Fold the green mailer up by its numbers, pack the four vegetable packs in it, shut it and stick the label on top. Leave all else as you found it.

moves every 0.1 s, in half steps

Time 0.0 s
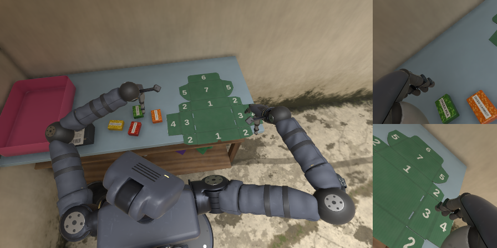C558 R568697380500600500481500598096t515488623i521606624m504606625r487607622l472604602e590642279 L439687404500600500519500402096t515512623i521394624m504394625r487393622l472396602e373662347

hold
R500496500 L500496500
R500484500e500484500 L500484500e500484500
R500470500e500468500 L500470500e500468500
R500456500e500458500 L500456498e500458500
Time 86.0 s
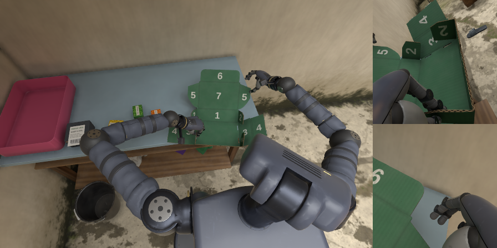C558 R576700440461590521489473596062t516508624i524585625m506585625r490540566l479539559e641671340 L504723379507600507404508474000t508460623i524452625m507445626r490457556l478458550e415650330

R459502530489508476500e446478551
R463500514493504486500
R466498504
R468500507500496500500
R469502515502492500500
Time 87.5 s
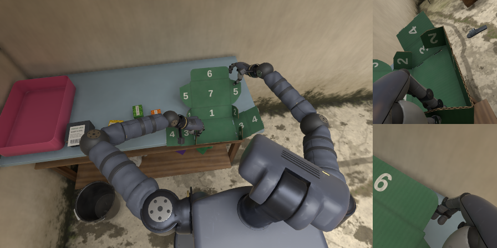C558 R555701454465593511475479595062t516508624i524586625m506585625r490540566l479539559e616667356 L504723379507600507404508474000t509459623i524451625m507445626r490457556l478458550e415650330

R526508493495510530500
R526506493495510530500 Lt503489496
R522508493495512530500
R518508493495512528500
R512504495499506518500
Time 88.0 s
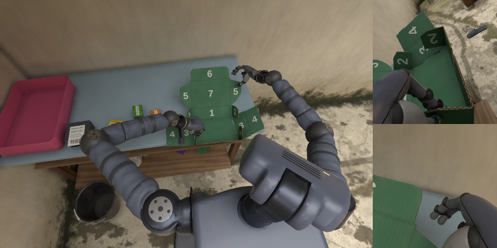C558 R560702452442581513491478597062t516508624i524586625m506585625r490540566l479539559e623675350 L504723379507600507404508474000t508459623i524451625m507445626r490457556l478458550e415650330

R506502500500502506500
hold
hold
hold
hold
R500498498
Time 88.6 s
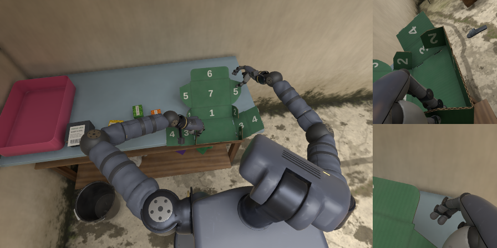C558 R560702452442580513491478597062t516508624i524586625m506585625r490540566l479539559e624675350 L504723379507600507404508474000t508459623i524451625m507445626r490457556l478458550e415650330

R500496494
hold
hold
hold
R501470472498504498500e533482488 L498500500t502493498i499502499m499504498
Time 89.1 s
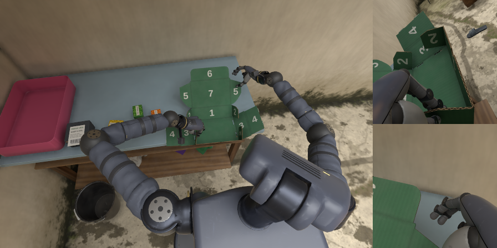C558 R560702451442580513492478597062t516508624i524586625m506585625r490540566l479539559e625675349 L504723379507600507404508474000t508459623i524451625m507445626r490457556l478458550e415650330

R501446444496506494500e557472477 Lt500498500i500501500m500501500
R495464426491498486500e547474482 L498498498t500501500i500499500m500499500
R482504419485488477500e528482489 L498496496t501502500i501496501m500497500
R474524417483482473500e514484497 L496498500t501503500i501495501m500496500
R470530417481480471500 L494498504500500498500t502505500i501493501m500494500r500501501l500500501
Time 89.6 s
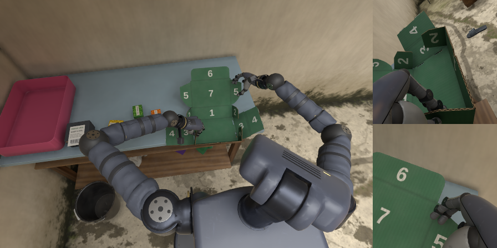C558 R557699430457590501482491598062t516508624i524586625m506585625r490540566l479539559e635670345 L504723379507600507404508474002t508463623i524451625m507441626r490457556l478458550e415650330

R472530417481480471500 L495490514500500494500t505516500i501477500m500488499r500502504l501502503
R472528415483480469500 L495480524499500488500t505523501i500473500m500482500r500501503l500501504
R472528415483480469500 L495474530501500484500t505518501i500478499r500502506l501502506
R472530417481480471500 L493476532501500484500t503508501i499488499m499491500r500500504
R474538421483482473500 L493476532499500486500r500500504l500500503
